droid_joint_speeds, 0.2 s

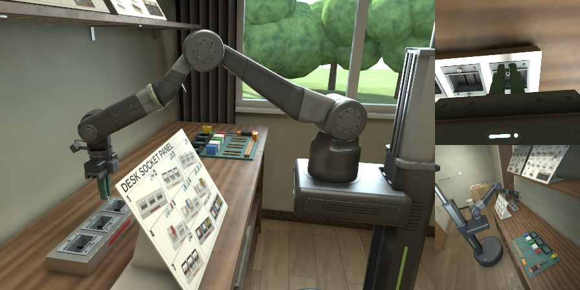R joints -19 71 45 0 64 -161, 739 164 80, 0 0 -100, 0 -100 0, 8. Torso joints 520. Base. Camera 213 969 541, 20 -93 -32, -98 -21 0

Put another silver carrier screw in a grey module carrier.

[0.00, 0.00, 0.00, 0.00, 0.00, 0.00, 0.96, 0.000, 0.000, 0.000, 0.00]
